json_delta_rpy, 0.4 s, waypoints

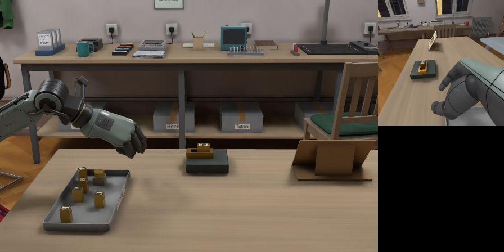R 633 30 86, 23 56 -80, 93 -37 1, 18, tips 19 30 149, 20 82 150, 8 52 89, -13 49 79. Base. Camera 825 -1101 550, -3 94 -33, 100 3 -1

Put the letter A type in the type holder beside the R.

{"arm": {"position": {"x": -58.4, "y": -21.3, "z": -5.6}, "rotation": {"roll": -6.3, "pitch": 2.7, "yaw": 24.6}, "grip": 0.15, "thumb": {"thumb_x": -0.1, "thumb_y": 0.1, "thumb_z": 0.0}, "index": {"index_x": -0.7, "index_y": -0.1, "index_z": 0.3}, "middle": {"middle_x": -0.1, "middle_y": 0.4, "middle_z": -0.2}, "ring": {"ring_x": 0.0, "ring_y": 0.0, "ring_z": -0.3}}, "base": {"forward": 0.2, "left": 0.0, "turn_left": 0.0}}
